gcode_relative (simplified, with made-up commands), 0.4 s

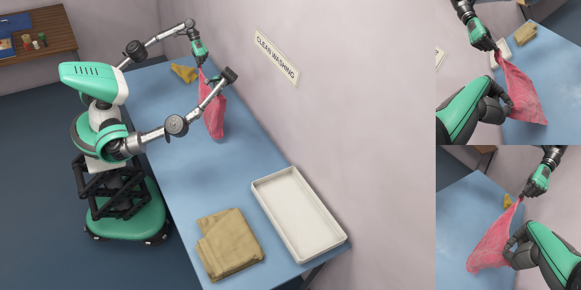R 605 -126 1178, 0 0 -100, 8 100 0, 0, tips 14 43 122, 17 55 124, 6 45 62, -10 43 56, -22 42 51. L 606 130 1177, 0 0 -100, -10 99 0, 0, tips 10 -45 121, 17 -52 124, 6 -45 63, -10 -43 56, -22 -41 51. Base. Camera 50 -1274 2320, 28 57 -77, 91 -42 2

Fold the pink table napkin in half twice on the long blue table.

T1 G91 G1 X-17.0 Y-1.3 Z-30.4 A0.3 B-0.6 C0.0 S0.0
T2 G91 G1 X-17.5 Y0.7 Z-29.8
